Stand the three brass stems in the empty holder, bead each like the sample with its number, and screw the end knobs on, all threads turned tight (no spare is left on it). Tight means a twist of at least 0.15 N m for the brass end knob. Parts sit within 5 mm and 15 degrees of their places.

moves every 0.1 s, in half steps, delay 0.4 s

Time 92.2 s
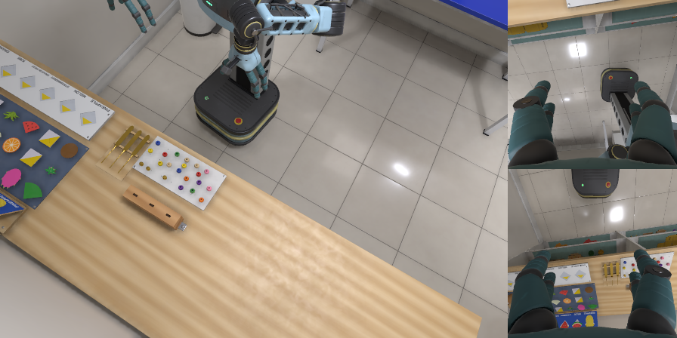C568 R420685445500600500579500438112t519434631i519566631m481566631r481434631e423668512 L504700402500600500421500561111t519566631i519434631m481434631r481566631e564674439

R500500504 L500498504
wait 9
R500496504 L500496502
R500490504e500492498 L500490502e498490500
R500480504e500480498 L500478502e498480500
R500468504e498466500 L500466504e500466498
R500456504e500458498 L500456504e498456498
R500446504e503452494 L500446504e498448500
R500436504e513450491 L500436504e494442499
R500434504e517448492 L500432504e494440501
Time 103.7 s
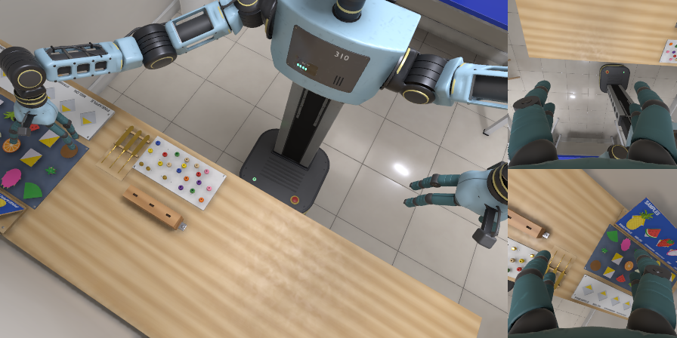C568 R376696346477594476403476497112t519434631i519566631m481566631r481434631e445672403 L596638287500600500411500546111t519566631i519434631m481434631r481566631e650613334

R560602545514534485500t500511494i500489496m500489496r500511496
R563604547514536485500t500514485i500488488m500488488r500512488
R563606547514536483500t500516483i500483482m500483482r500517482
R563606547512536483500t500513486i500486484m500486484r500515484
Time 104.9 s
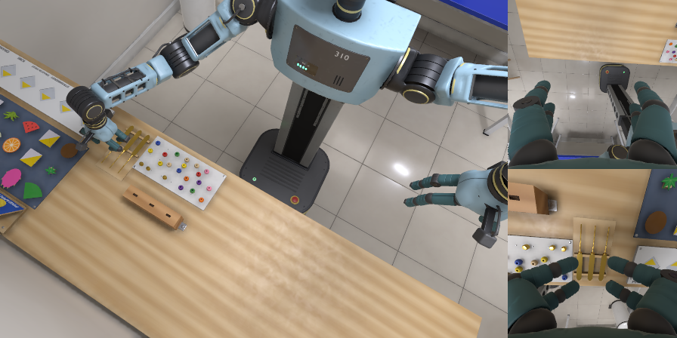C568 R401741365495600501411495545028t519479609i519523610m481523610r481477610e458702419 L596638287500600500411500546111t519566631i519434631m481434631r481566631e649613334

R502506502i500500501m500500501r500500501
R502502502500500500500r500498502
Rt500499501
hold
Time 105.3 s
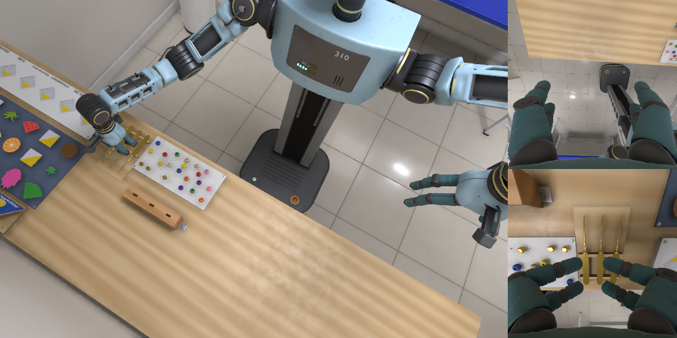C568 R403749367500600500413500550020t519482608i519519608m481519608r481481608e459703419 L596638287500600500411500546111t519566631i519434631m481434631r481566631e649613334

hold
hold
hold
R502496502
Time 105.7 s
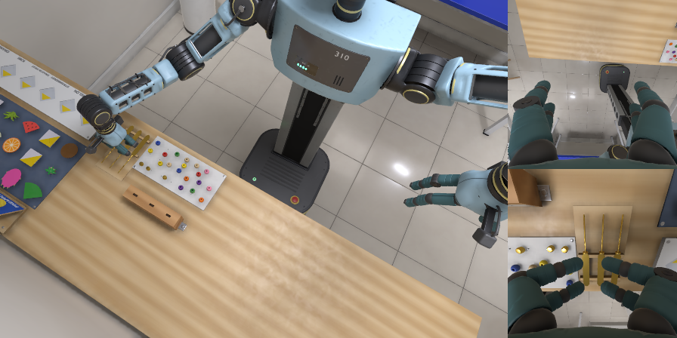C568 R404750367500600500413500550021t519482609i519519609m481519609r481482609e459704419 L596638287500600500411500546111t519566631i519434631m481434631r481566631e649613334

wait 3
R510522505502500498500
R517550506504500496500
R525578507504502496500
R527588507506502497500
R523582507
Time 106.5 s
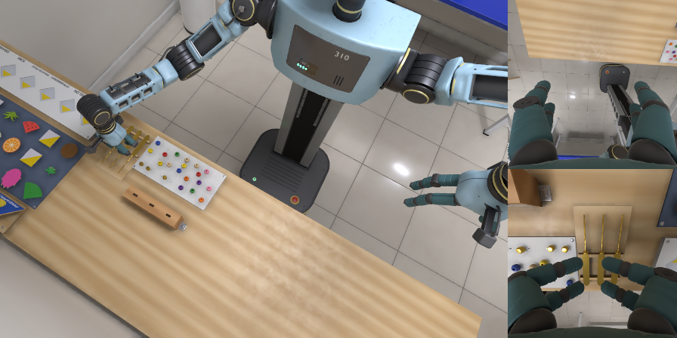C568 R404750367500600500413500550021t519482609i519519609m481519609r481482609e459704419 L596638287500600500411500546111t519566631i519434631m481434631r481566631e649613334

R516566504
R508546503
R504528502
hold
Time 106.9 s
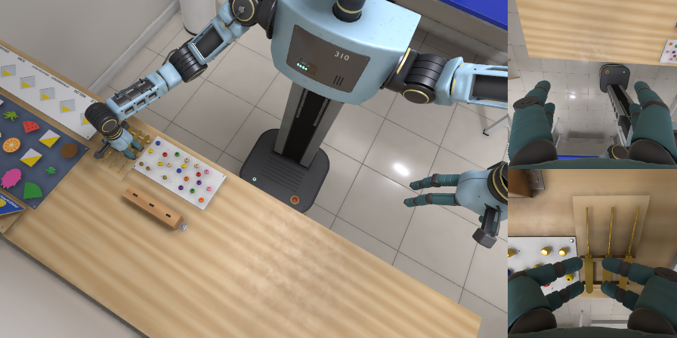C568 R407761368502600503414500550021t519482609i519519609m481519609r481482609e462706419 L596638287500600500411500546111t519566631i519434631m481434631r481566631e649613334

hold
hold
hold
Rt500505500i500495500m500495500r500505500
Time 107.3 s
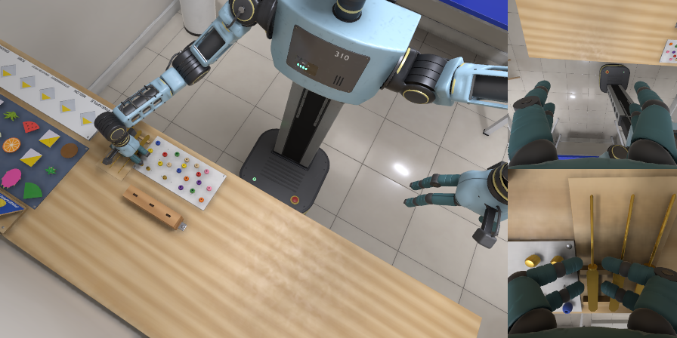C568 R409771368502600504414500551021t519482609i519519609m481519609r481482609e464707418 L596638287500600500411500546111t519566631i519434631m481434631r481566631e649613334

hold
Rt500505500i500495500m500495500r500505500
Rt500505500i500495500m500495500r500505500
Rt500505500i500495500m500495500r500505500
Rt500505500i500495500m500499500r500503500
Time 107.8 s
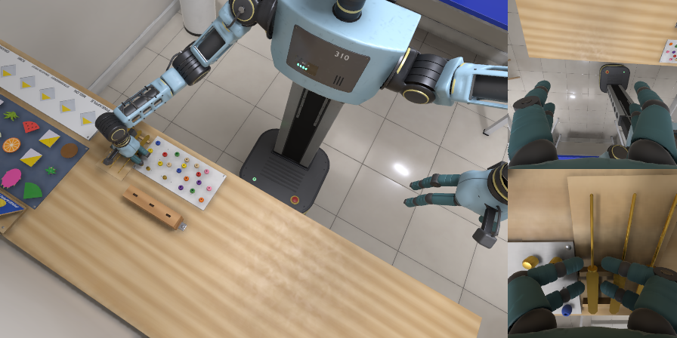C568 R409771368502600504414500551017t519484609i519517609m481517609r481483609e464707418 L596638287500600500411500546111t519566631i519434631m481434631r481566631e649613334

Rt500505500i500495500m500501500r500499500
Rt500505500i500495500
Rt500502500i500497500m500499500r500501500
Rt500501498i500497497m500495497r500505497
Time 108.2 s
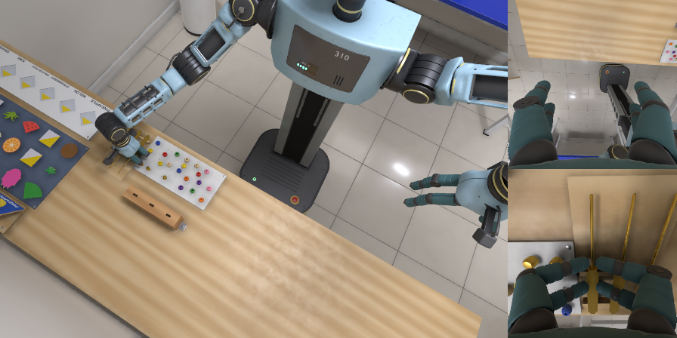C568 R409771368502600504414500551005t519490609i519511609m481512609r481488609e464707418 L596638287500600500411500546111t519566631i519434631m481434631r481566631e649613334

Rm500494497r500506497
Rt500502498i500497497r500506498
Ri500497498m500494497r500506497
Rt500502499
Ri500496498m500493496r500507496
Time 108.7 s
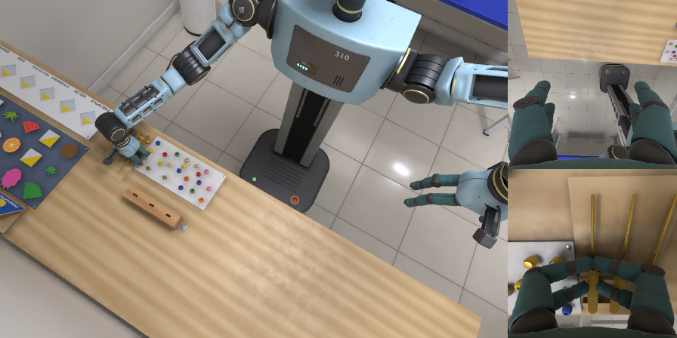C568 R409771368502600504414500551000t519495608i519506607m481511609r481489609e464707418 L597638287500600500411500546111t519566631i519434631m481434631r481566631e649613334

Rt500502499m500492496r500508496
R500492502t500503498i500495497m500492495r500508495
R502474500i500495496m500491494r500509494
R505454494491500505500i500494495
R512442485479500512500t500504497m500490493r500510493e511516543
R525440475468500519500i500493495m500489493r500511493
R538444462461500522500
R554448447459500522500i500493494r500511492
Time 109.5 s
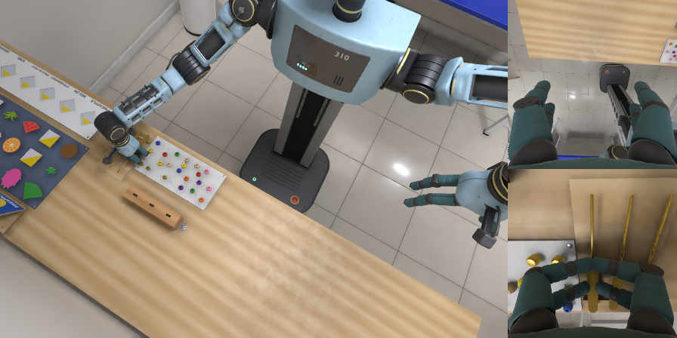C568 R409768368502600504414500551000t519495608i519505608m481511609r481489609e464707418 L596638287500600500411500546111t519566631i519434631m481434631r481566631e649613334

R567450437457500524500m500489492
R578452426457500524500
R587454421457500524500
R591454417457500524500
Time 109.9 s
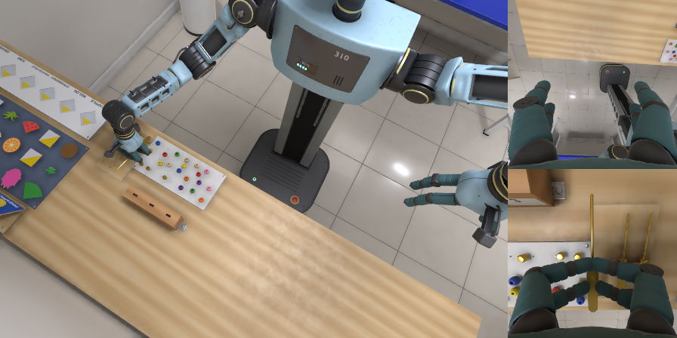C568 R413759363491599486414500551000t519495608i519505608m481511610r481489610e467711427 L596638287500600500411500546111t519566631i519434631m481434631r481566631e649613334

R592456415457500524500
R588458415457500524500
R583462416457500524500e566518503
R575464424457500524500
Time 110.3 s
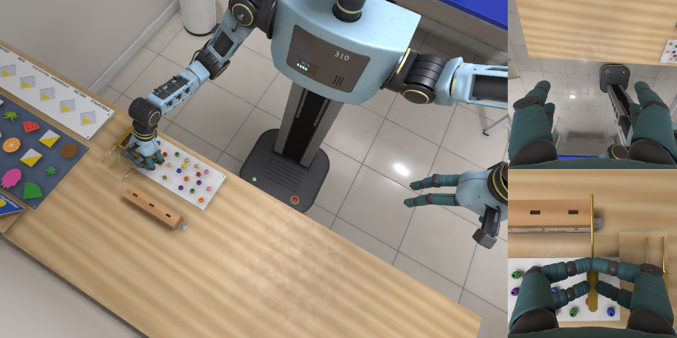C568 R428749348476588460414499551000t519495608i519505608m481511610r481489610e482719432 L596638287500600500411500546111t519566631i519434631m481434631r481566631e649613334

R562466430457500524500
R545468438457498524500
R528470449457498526500
R511474457457500526500
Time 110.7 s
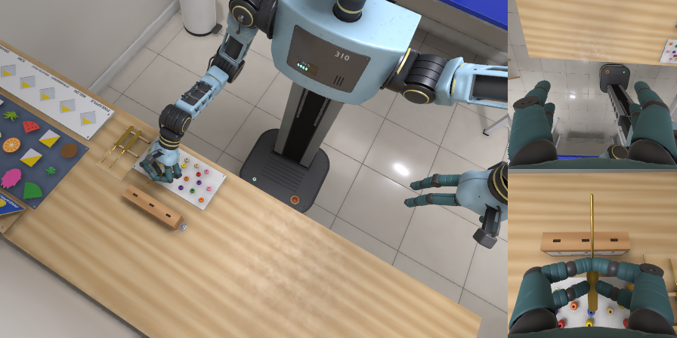C568 R442742332464572440414500551000t519495608i519505608m481511610r481489610e493722432 L597638287500600500411500546111t519566631i519434631m481434631r481566631e649613334

R496478465457500526500
R487482468457500526500
R481486472457500526500
R481488474457500524500
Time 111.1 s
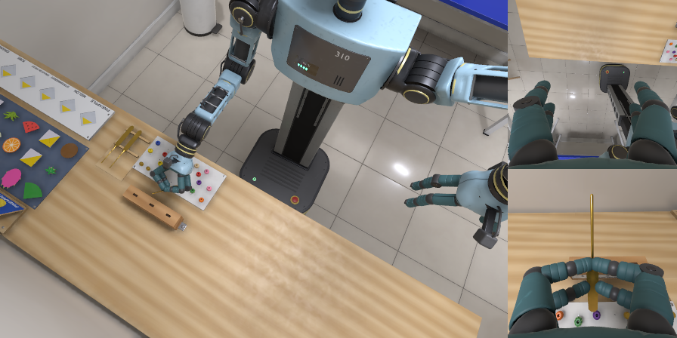C568 R447736322455549425414500551000t519495608i519505608m481511610r481489610e502724432 L597638287500600500411500546111t519566631i519434631m481434631r481566631e649613334

R480488476461500522500
R486490480466500520500
R489492487474500515500
R493496491483500510500
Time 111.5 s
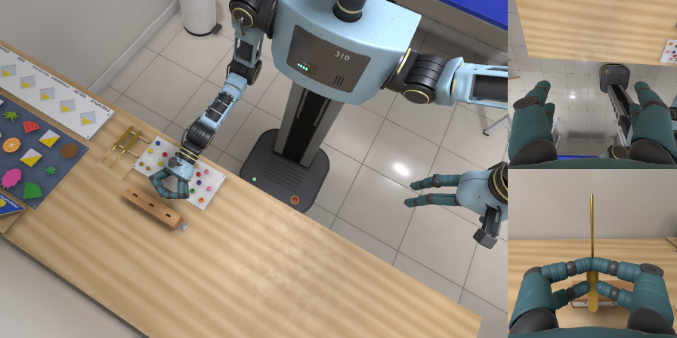C568 R445733317451525417414500551000t519495608i519505608m481511610r481489610e506724432 L597638287500600500411500546111t519566631i519434631m481434631r481566631e649613334

R494498495
R496502498496500502500
R498504500
hold
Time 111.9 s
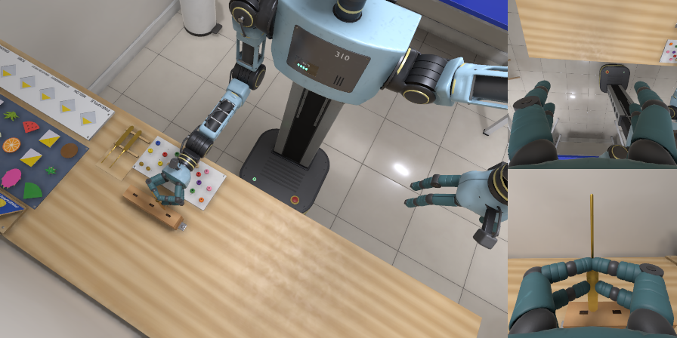C568 R443731313449503414414500551000t519495608i519505608m481511610r481489610e509724427 L597638287500600500411500546111t519566631i519434631m481434631r481566631e649613334

hold
hold
hold
hold
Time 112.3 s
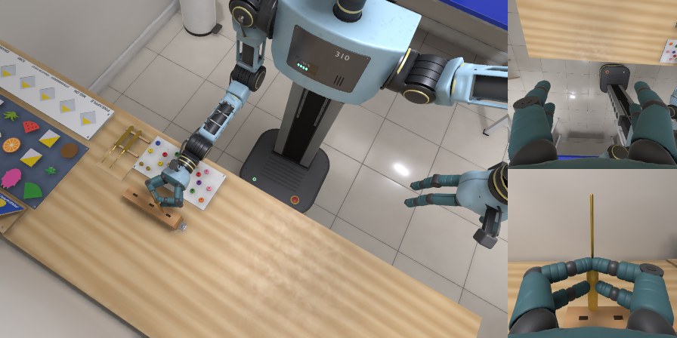C568 R442732312449500414414500551000t519495608i519505608m481511610r481489610e509724425 L597638287500600500411500546111t519566631i519434631m481434631r481566631e649613334

R500500504
hold
R498500504
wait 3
R508500497502500498500
R515502492504500498500
R519506488506500497500
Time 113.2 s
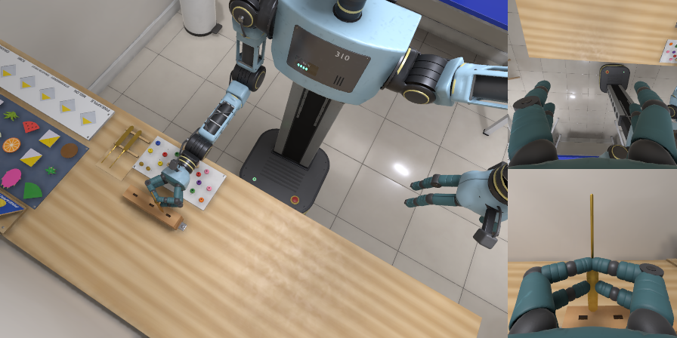C568 R442732312449500414414500551000t519495608i519505608m481511610r481489610e509724425 L597638287500600500411500546111t519566631i519434631m481434631r481566631e649613334

R517512488506500497500
R513514491
R506514497
R502514500
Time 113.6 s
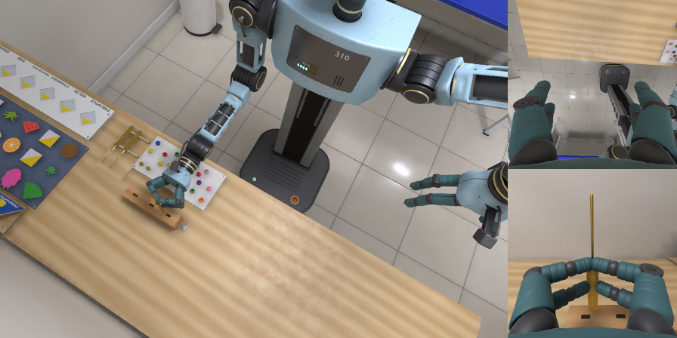C568 R444732311449502414414500551000t519495608i519505608m481511610r481489610e509724425 L597638287500600500411500546111t519566631i519434631m481434631r481566631e649613334

R500516502t500503498i500494495m500489491r500512491
hold
R500506504
hold
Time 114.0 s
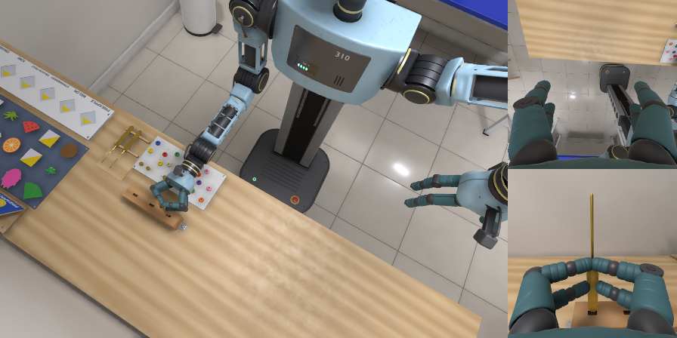C568 R446735309449505414414500551000t519495608i519505608m481511610r481489610e511724423 L597638287500600500411500546111t519566631i519434631m481434631r481566631e649613334

hold
R500510502
R500524502
R500540502
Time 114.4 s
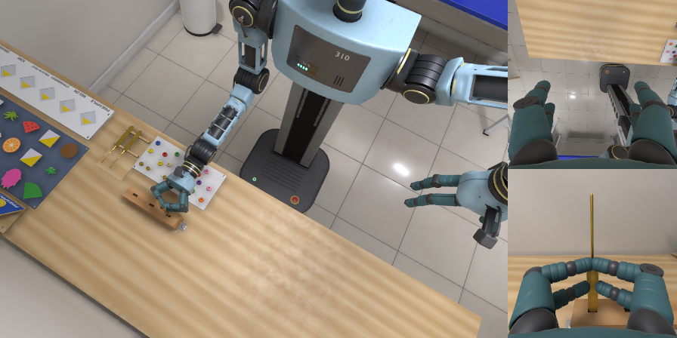C568 R446737309449505414414500551000t519495608i519505608m481511610r481489610e512724423 L597638287500600500411500546111t519566631i519434631m481434631r481566631e649613334

R500548504
R500546504
R500538504
R500526504
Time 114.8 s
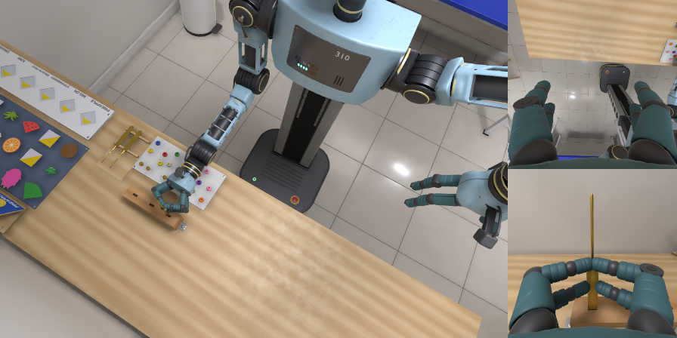C568 R446739309449505414414500551000t519495608i519505608m481511610r481489610e512724422 L597638287500600500411500546111t519566631i519434631m481434631r481566631e649613334

R500516504
R500510504
hold
hold
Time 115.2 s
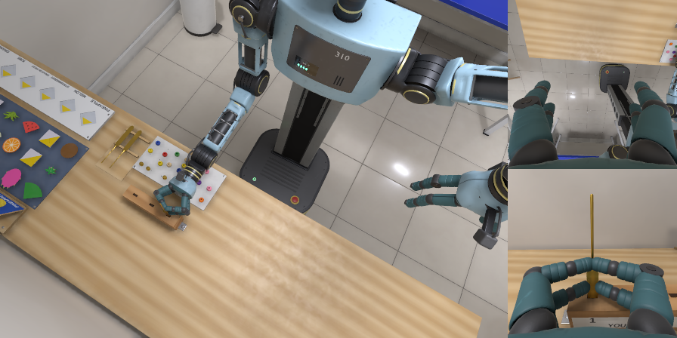C568 R446747309449504414414500551000t519495608i519505608m481511610r481489610e511723420 L597638287500600500411500546111t519566631i519434631m481434631r481566631e649613334

hold
Rt500502499i500497497m500494495r500506495
Rt500500501i500500501m500500499r500499500
Rt500498500i500502500m500502500r500498500
Rt500495500i500505500m500505500r500495500
Rt500488500i500512500m500511500r500490500
Rm500506500r500494500
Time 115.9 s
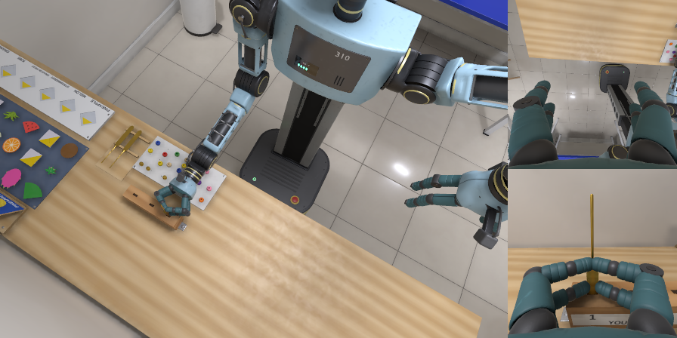C568 R446748309449505414414500551000t519495608i519505608m481511609r481489610e511723420 L597638287500600500411500546111t519566631i519434631m481434631r481566631e649613334

Rt500492501i500508501
hold
Rr500500499
Rt500499500i500501500
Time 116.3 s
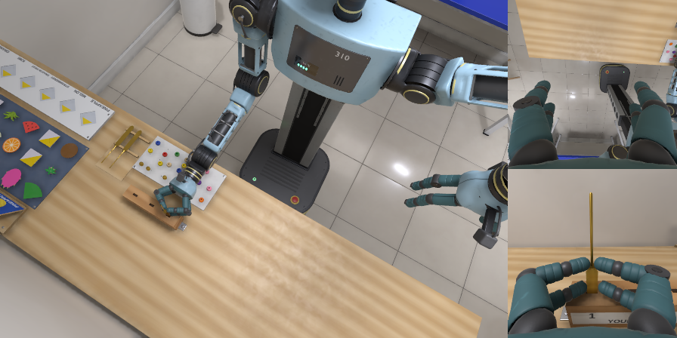C568 R446748310449505414414500551013t519485609i519514608m481519609r481482610e511723420 L597638287500600500411500546111t519566631i519434631m481434631r481566631e649613334

Ri500501500
hold
R502498504
hold
R501500506
R501500506
R508498519
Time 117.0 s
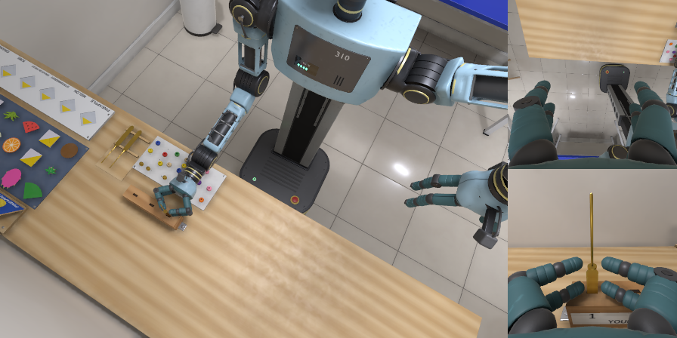C568 R446748309449505414414500551020t519482609i519518609m481519609r481482609e511723420 L597638287500600500411500546111t519566631i519434631m481434631r481566631e649613334

R520498538
R528498553506500497500
R532500560517500490500
R529500551528500483500
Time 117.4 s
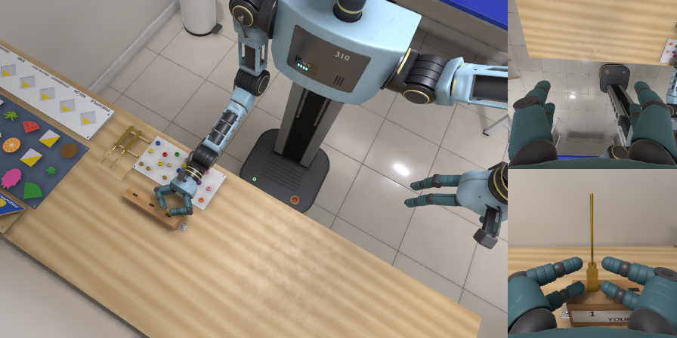C568 R446748310449505414414500551021t519481609i519518609m481519609r481482609e512723420 L597638287500600500411500546111t519566631i519434631m481434631r481566631e649613334

R522502541534500480500e492498551
R515502528539500476500e476500538
R512502523541500476500e467502525
R507504525541500474500
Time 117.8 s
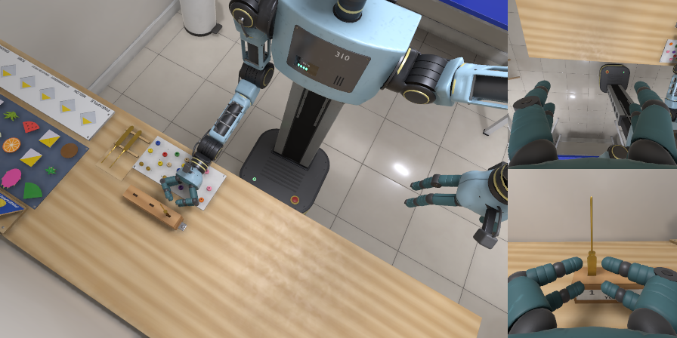C568 R451749318449512415414500551021t519481609i519518609m481519609r481482609e516724428 L597638287500600500411500546111t519566631i519434631m481434631r481566631e649613334

R501504530541500476500
R486504539541498476500
R465506548541498476500
R441506560541500474500
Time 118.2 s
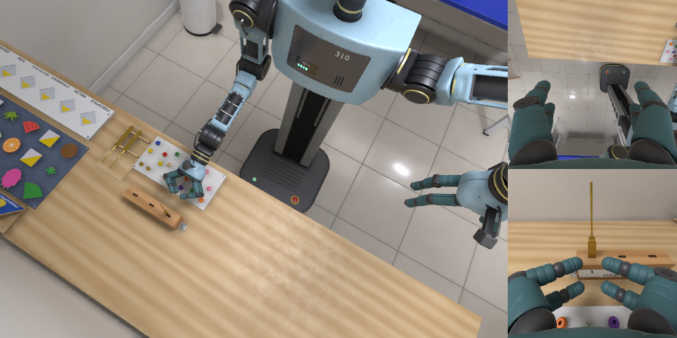C568 R454750323453538420414500551021t519481609i519518609m481519609r481482609e514723436 L597638287500600500411500546111t519566631i519434631m481434631r481566631e649613334

R422508570541500474500
R407506579541500476500
R398508584539500478500e405480500
R394506585539500478500
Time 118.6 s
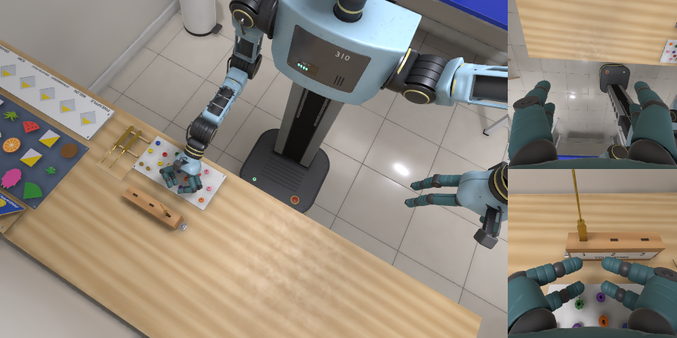C568 R450752332461564434414500550021t519481609i519518609m481519609r481482609e503723437 L597638287500600500411500546111t519566631i519434631m481434631r481566631e649613334

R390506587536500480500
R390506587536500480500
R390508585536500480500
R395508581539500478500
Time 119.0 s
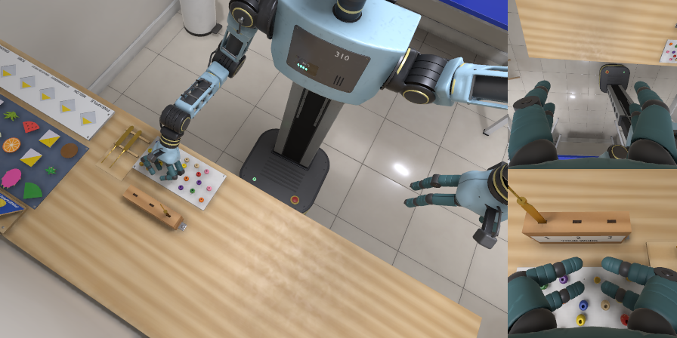C568 R436753344470581449414500550021t519481609i519518609m481519609r481482609e492722438 L597638287500600500411500546111t519566631i519434631m481434631r481566631e649613334

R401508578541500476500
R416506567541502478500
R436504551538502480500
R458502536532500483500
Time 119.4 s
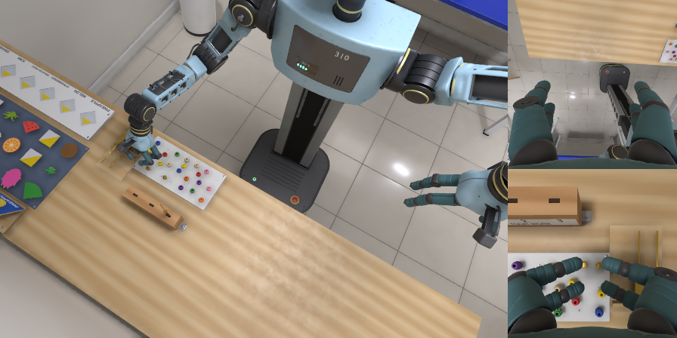C568 R417755359481593468413500550021t519481609i519518609m481519609r481482609e477716436 L596638287500600500411500546111t519566631i519434631m481434631r481566631e649613334

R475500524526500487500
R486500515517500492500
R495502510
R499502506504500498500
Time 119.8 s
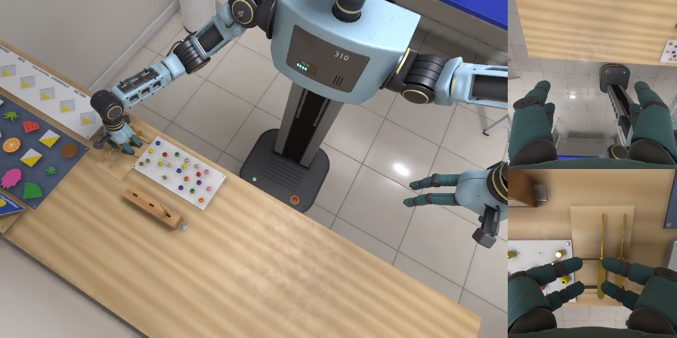C568 R402757370496600492413501550021t519481609i519518609m481519609r481482609e461706427 L596638287500600500411500546111t519566631i519434631m481434631r481566631e649613334

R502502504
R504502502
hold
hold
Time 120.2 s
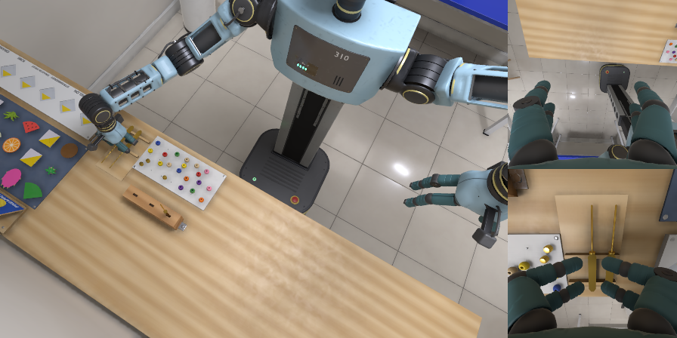C568 R401757373500600500413500550021t519481609i519518609m481519609r481482609e458703423 L596638287500600500411500546111t519566631i519434631m481434631r481566631e649613334

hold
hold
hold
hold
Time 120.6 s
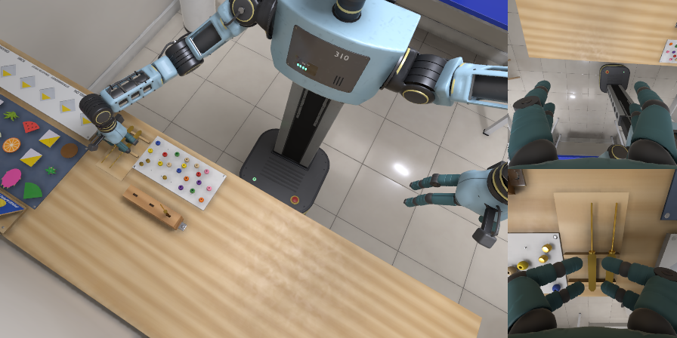C568 R401758373500600500413500550021t519481609i519518609m481519609r481482609e458704423 L596638287500600500411500546111t519566631i519434631m481434631r481566631e649613334

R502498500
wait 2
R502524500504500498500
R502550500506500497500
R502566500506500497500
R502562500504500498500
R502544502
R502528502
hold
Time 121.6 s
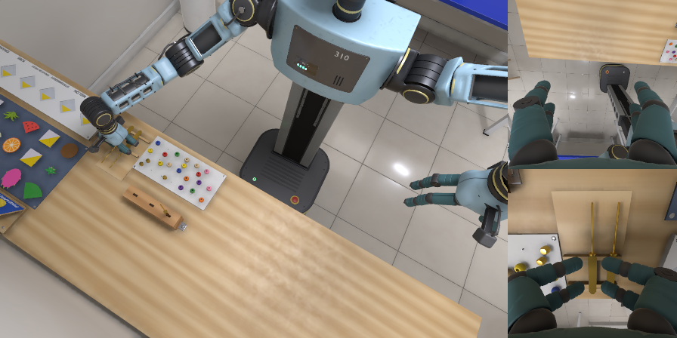C568 R401763372502600502413500550021t519481609i519518609m481519609r481482609e459703420 L596638287500600500411500546111t519566631i519434631m481434631r481566631e649613334

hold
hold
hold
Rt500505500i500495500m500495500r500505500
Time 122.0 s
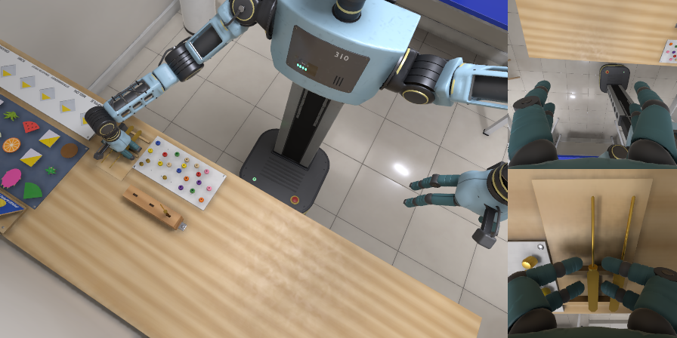C568 R401771372502600504413500550021t519481609i519518609m481519609r481482609e459703418 L596638287500600500411500546111t519566631i519434631m481434631r481566631e649613334

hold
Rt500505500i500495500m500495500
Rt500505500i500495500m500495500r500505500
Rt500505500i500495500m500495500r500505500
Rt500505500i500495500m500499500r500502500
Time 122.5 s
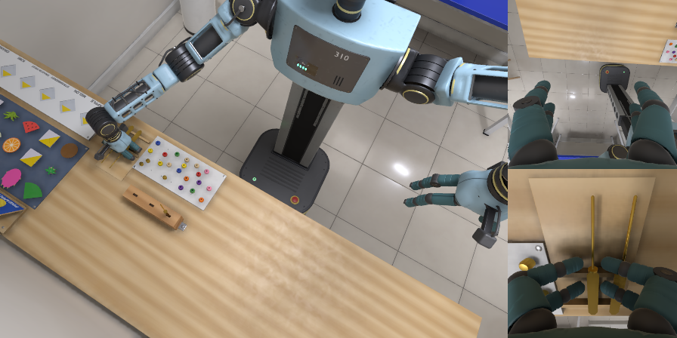C568 R401771372502600504413500550017t519484609i519517609m481517609r481484609e459703418 L596638287500600500411500546111t519566631i519434631m481434631r481566631e649613334

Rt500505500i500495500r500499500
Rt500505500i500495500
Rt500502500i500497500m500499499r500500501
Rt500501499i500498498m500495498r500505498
